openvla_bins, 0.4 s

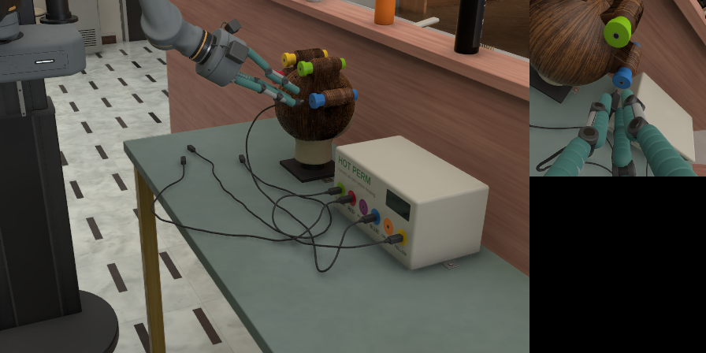R 50 -168 1397, 81 39 43, 52 -83 -23, 17. Base. Camera 659, 0 -91 -42

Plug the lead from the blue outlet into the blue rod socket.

134 129 129 128 127 126 1 128 128 128
